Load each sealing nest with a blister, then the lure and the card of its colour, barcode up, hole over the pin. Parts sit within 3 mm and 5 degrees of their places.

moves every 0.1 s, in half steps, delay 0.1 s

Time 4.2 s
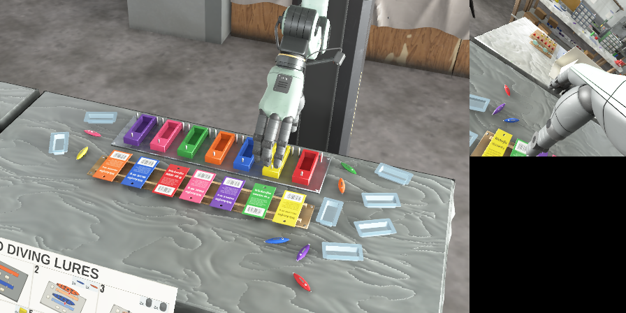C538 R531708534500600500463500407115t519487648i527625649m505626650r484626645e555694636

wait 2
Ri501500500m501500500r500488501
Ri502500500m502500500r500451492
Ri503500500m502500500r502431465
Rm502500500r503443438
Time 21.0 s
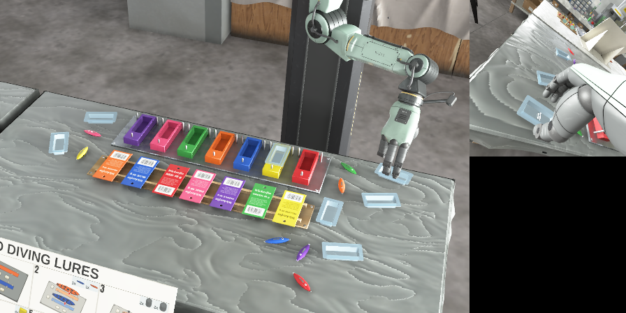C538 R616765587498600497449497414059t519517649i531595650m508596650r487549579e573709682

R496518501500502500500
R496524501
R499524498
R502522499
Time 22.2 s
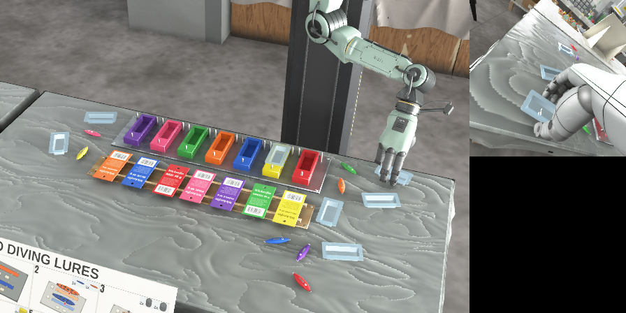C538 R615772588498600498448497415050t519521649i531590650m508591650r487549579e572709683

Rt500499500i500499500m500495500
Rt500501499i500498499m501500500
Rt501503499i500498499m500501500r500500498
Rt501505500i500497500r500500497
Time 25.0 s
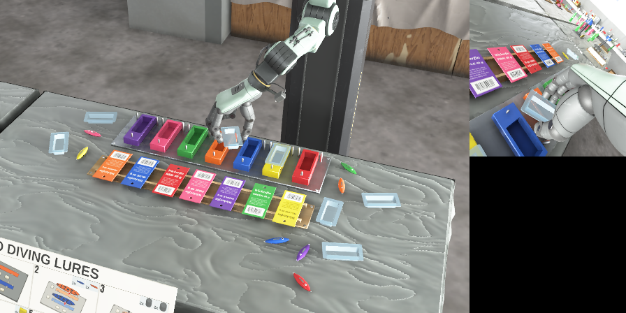C538 R496758611498600499400498497049t519521649i531589650m509590650r487549576e569710692

R384500546502530503500
R385498547501528504500
R386500549499528503500
R398500549501528502500
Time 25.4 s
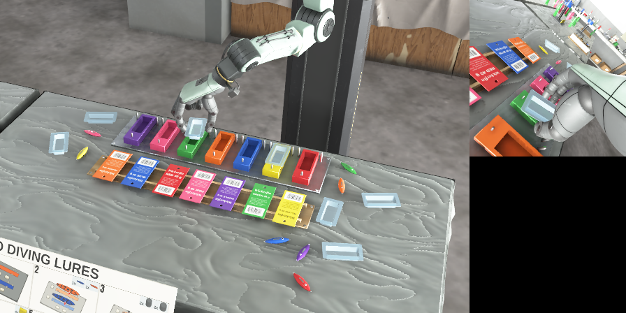C538 R474758621498600500401498516049t519521649i531589650m509590650r487549576e564709686

R412502544502524503500
R437510532502518503500
R460520519501510502500
R481524508501504502500
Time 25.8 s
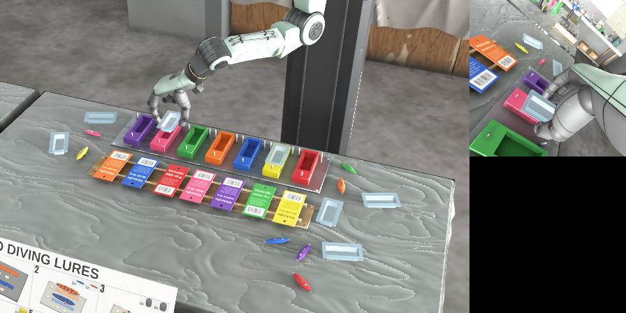C538 R457761630498600501405498532049t519521649i531589650m509590650r487549576e554708679

R494524502
R500514500
hold
R502500499
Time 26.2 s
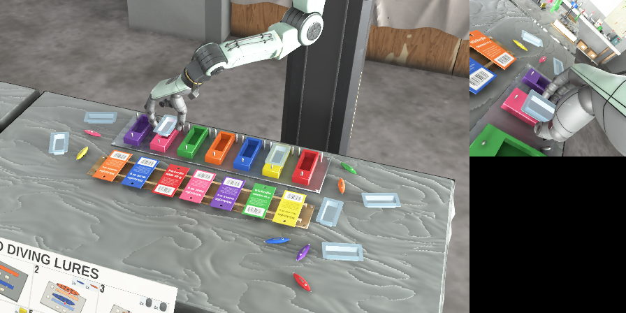C538 R456764630497600501405497532049t519521649i531589650m509590650r487549576e554708678

hold
hold
R499504498500502500500
R498506497
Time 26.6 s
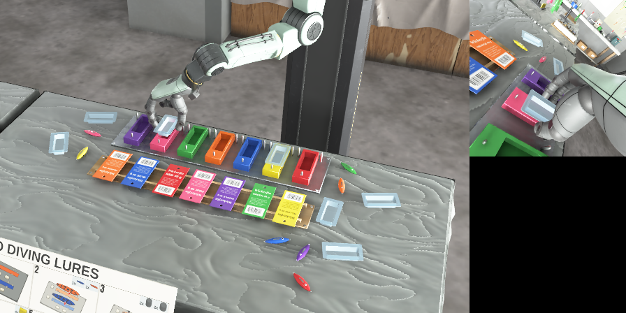C538 R456764630497600501406497533049t519521649i531589650m509590650r487549576e554708678

R499506498
R500508500
R500514500
R500518500
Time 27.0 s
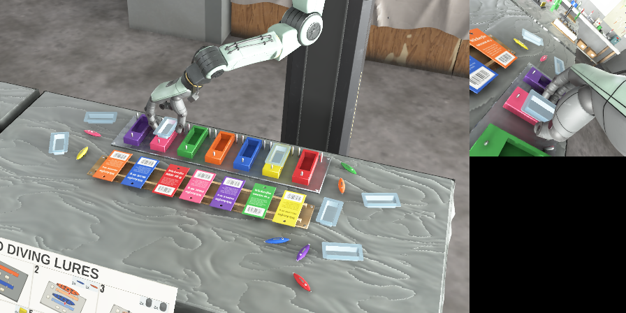C538 R456766629497600501406497533049t519521649i531589650m509590650r487549576e554708678

R500516500
R500510500
Rt501503500
hold
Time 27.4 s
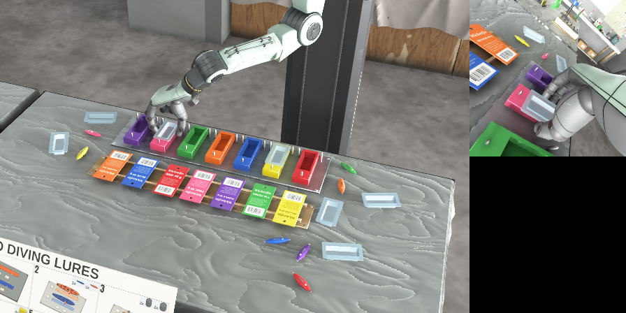C538 R456769629497600501406497533049t519521649i531588650m509590650r487549576e554708678

hold
Rt500501500i500499500
R499500498500502500500t499500500i500499500
Rt500499500i500501500m500501500
R500500500
Rt500499500i500502500m500502500
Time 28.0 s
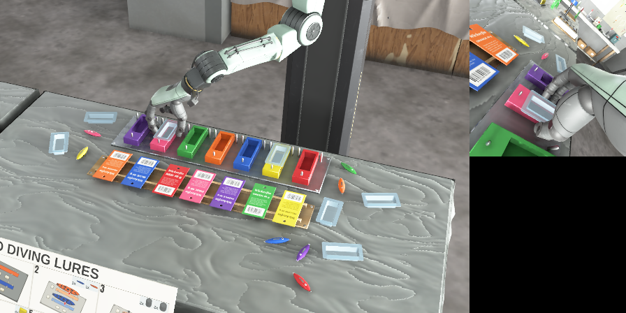C538 R456769629497600501406497534050t519520649i531589650m509590650r487549576e553708678

Rt500498500i500502500m500502500
Rt500495500i500505500m500505500
Rt500497500i500505500r500500502
Rr500500503
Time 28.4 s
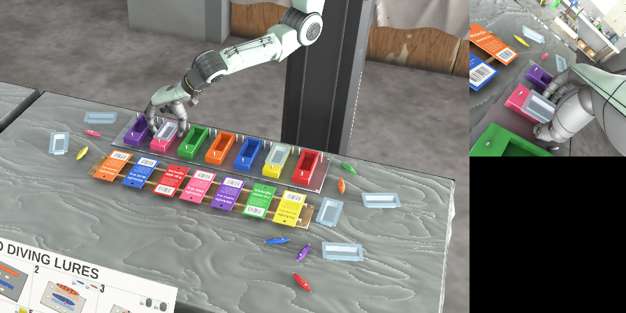C538 R456769629497600501406497534058t519517649i531593650m509594650r487549576e554708678

R500494500
R500480500r500500502
R503466498500498500500
R509454492500496500500
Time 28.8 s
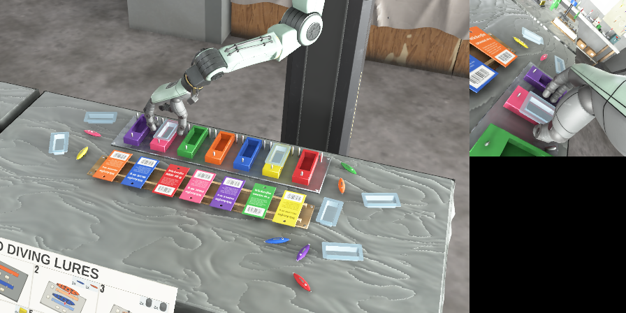C538 R456766629497600501406497534060t519516649i531595650m509596650r487549579e554708678

R520456480500490500500
R537474461500482500500
R558492442500474500500
R575498424500466500500
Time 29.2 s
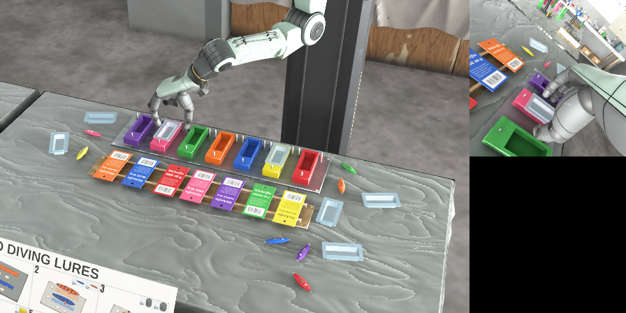C538 R464758621497600501402496521060t519516649i531595650m509596650r487549579e557709679

R585500415499460498500
R588500413499458498500
R587500411499458498500
R587500411499460498500
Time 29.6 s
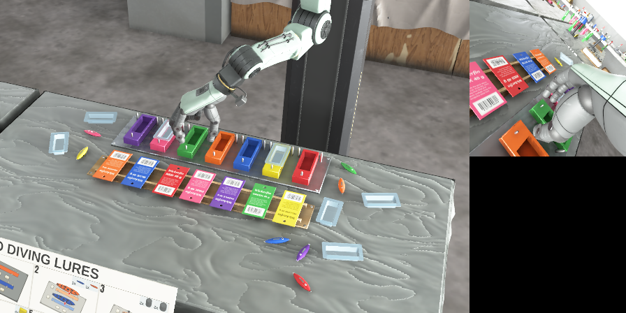C538 R481758604496600500400496494060t519516649i531595650m509596650r487549579e561709681

R587502411499460498500
R589502410499458498500
R589500410499458498500
R587500411498458497500
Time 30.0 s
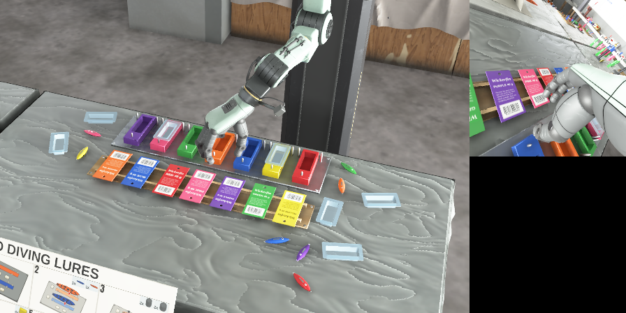C538 R500758585496600500407496464060t519516649i531595650m509596650r487549579e563709679

R586500409498458497500
R587500411499458498500
R589500410499458498500
R588500408499460498500
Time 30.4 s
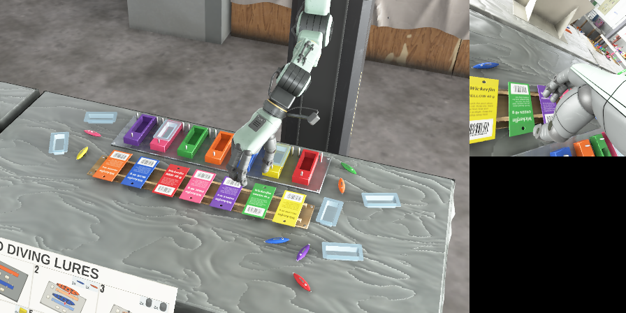C538 R519758565497600499423497437060t519516649i531595650m509596650r487549579e563708673

R586498409498460497500
R587498411498458497500
R587500411497458499500
R586500409497460499500
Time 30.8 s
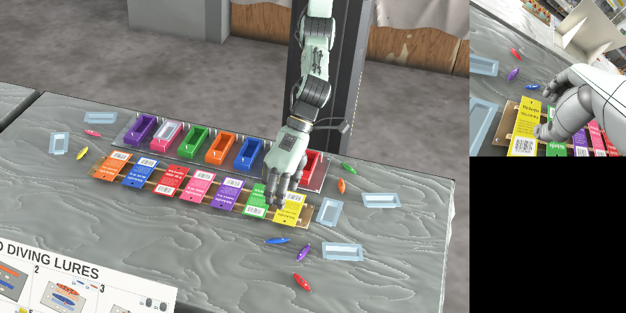C538 R541758543498600498449497414060t519516649i531595650m509596650r487549579e564705658

R586500409499460498500
R588500408499458498500
R582506414499460498500
R572518424498466497500
